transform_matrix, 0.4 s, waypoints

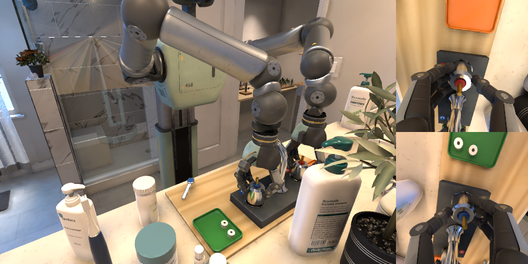R 561 -92 86, -2 0 -100, -95 -31 2, 42, tips 0 -28 145, 23 21 146, 0 32 147, -23 22 146. L 561 111 87, -3 1 -100, 100 4 -3, 41, tips 0 28 145, 23 -22 146, 0 -31 147, -23 -21 146. Base. Camera 863 -468 467, -77 48 -41, 53 85 -1
right matrix: 0.307 -0.952 -0.017 0.561 -0.952 -0.307 0.000 -0.092 -0.005 0.016 -1.000 0.086; gripper: 0.042; thumb: 0.000 -0.028 0.145; index: 0.023 0.021 0.146; middle: 0.000 0.032 0.147; ring: -0.023 0.022 0.146
left matrix: -0.044 0.999 -0.026 0.561 0.999 0.045 0.008 0.111 0.009 -0.025 -1.000 0.087; gripper: 0.041; thumb: 0.000 0.028 0.145; index: 0.023 -0.022 0.146; middle: 0.000 -0.031 0.147; ring: -0.023 -0.021 0.146
base: 0.000 0.000 0.000

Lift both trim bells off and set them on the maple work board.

right matrix: 0.929 -0.370 -0.005 0.558 -0.370 -0.929 -0.016 -0.091 0.001 0.017 -1.000 0.086; gripper: 0.026; thumb: 0.000 -0.017 0.142; index: 0.023 0.022 0.146; middle: 0.000 0.020 0.145; ring: -0.023 0.020 0.146
left matrix: -0.794 0.607 -0.018 0.560 0.607 0.794 -0.008 0.113 0.009 -0.018 -1.000 0.088; gripper: 0.027; thumb: 0.000 0.020 0.143; index: 0.023 -0.022 0.145; middle: 0.000 -0.019 0.145; ring: -0.023 -0.021 0.145
